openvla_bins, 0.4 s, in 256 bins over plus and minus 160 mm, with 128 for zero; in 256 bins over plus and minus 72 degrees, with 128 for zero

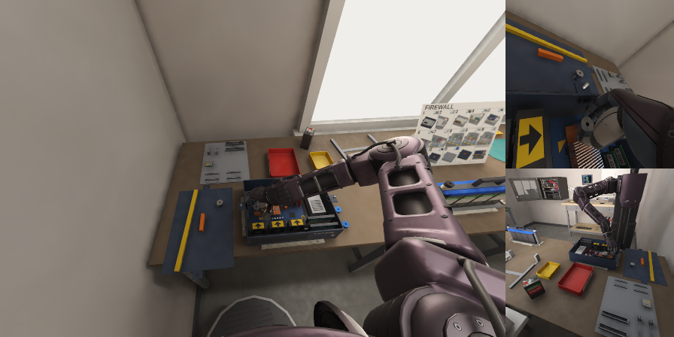R 14 147 669, 0 67 74, -74 -49 45, 21, tips 13 22 105, 21 55 106, 5 56 106, -8 35 48, -19 34 43. Base. Head -12 48. Camera 657, 0 -67 -74

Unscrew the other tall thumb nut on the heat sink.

128 128 128 129 175 179 88 128 126 128 128 131 128 128 130 128 128 128 130 128 128 129 128 128 128 128 128
